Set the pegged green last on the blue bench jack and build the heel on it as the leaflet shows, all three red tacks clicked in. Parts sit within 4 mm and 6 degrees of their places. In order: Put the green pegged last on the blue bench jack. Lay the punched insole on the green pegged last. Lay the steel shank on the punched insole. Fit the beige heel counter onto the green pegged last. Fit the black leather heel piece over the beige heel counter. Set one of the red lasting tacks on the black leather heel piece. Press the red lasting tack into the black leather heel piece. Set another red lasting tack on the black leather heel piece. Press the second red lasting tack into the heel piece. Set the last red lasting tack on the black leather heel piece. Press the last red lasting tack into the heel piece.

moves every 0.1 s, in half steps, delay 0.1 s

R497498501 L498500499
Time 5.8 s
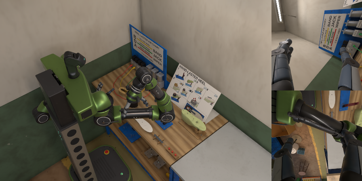C546 R482806510500600500583501556126t500425646i512574647m488574647e527830522 L421888639565437543552578535126t500575646i512426647m488426647e309875565

L498498499
R497492501e500492500 L497492501e500492500
R498484499e500484500 L497482501e500484500
R496472499e500472500 L497472501e501472498
R496462499e500464500 L498464499e500464500
R496452500e500454500 L498454499e500454500
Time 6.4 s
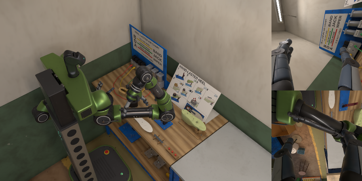C546 R482803510499600500583501556126t500425646i512574647m488574647e527828522 L421885639565437543552578535126t500575646i512426647m488426647e309873565

R497444501e500444500 L498444499e500446500
R497434501e500436500 L497436501e498440499
R497430501e502430501 L497430501e499436497
R497430501e500430500 L497432501e498436499
R496432500e500432500 L498432499e498436499
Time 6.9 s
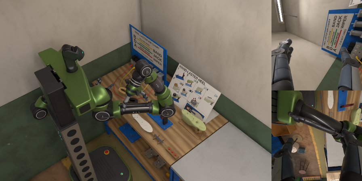C546 R482792510499600500583501556126t500425646i512574647m488574647e527817522 L421874639565437543552578535126t500575646i512426647m488426647e309863565

R496436499e500436500 L498438499e500438500
R498438499e500440500 L498438499e500440500
R498440499e500440500 L497440501e500442500
R497442501e500442500 L497442501e500444500
R497444501e500444500 L497444501e500444500
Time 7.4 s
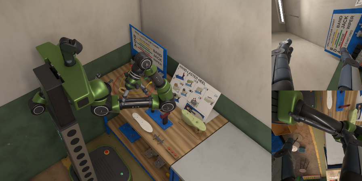C546 R482779510499600500583501556126t500425646i512574647m488574647e527805522 L421862639565438543552578535126t500575646i512426647m488426647e309851565

R496444500e500446500 L498446499e500444500
R496442500e500442500 L498442499e500442500
R496442500e500442500 L498442499e500442500
R497442501e500444500 L497442501e500442500
R498440499e500442500 L497442501e500442500
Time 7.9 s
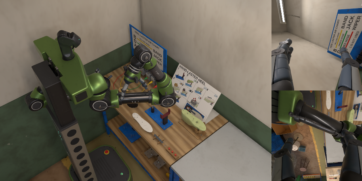C546 R482768510499600500583501556126t500425646i512574647m488574647e527794522 L421851639565438543552578535126t500575646i512426647m488426647e309840565

R498440499e500442500 L497442501e500442500
R498442499e500442500 L497442501e500442500
R496440500e500442500 L498440499e500442500
R496442500e500442500 L498442499e500442500
R496440500e500440500 L498440499e500442500
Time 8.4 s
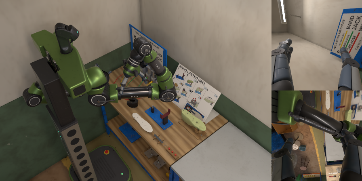C546 R482757510499600500583501556126t500425646i512574647m488574647e527783522 L421840639565438543552578535126t500575646i512426647m488426647e309829565

R497442501e500442500 L496442500e500442500
R497444501e500446500 L497444501e500444500
R497444501e500444500 L497444501e500444500
R496442500e500444500 L497444501e500444500
R496442500e500442500 L498444499e500444500
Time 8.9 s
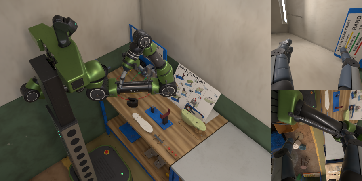C546 R482746510499600500583501556126t500425646i512574647m488574647e527772522 L421829639565438543552578535126t500575646i512426647m488426647e309818565

R496442500e500444500 L496444499e500444500
R498444499e500446500 L496446499e500444500
R498444499e500446500 L497444501e500444500
R498442499e500444500 L497444501e500444500
R496442500e500444500 L497442501e500444500
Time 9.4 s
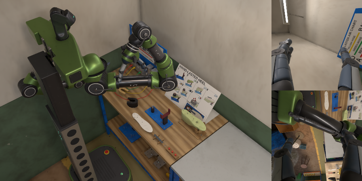C546 R482735510499600500583501556126t500425646i512574647m488574647e527761522 L421818639565438543552578535126t500575646i512426647m488426647e309807565

R496444500e500444500 L497444501e500444500
R496446500e500446500 L497444501e500444500
R496450500e500450500 L497450501e502446501
R497456501e498458499 L498456499e504448501
R497464501 L496466499e502458501
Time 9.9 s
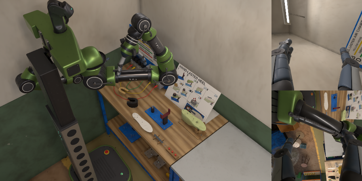C546 R482725510499600500583501556126t500425646i512574647m488574647e527750522 L421807639565438543552578535126t500575646i512426647m488426647e309796565

R497476501 L496476499e502472501
hold
hold
L497496501
hold
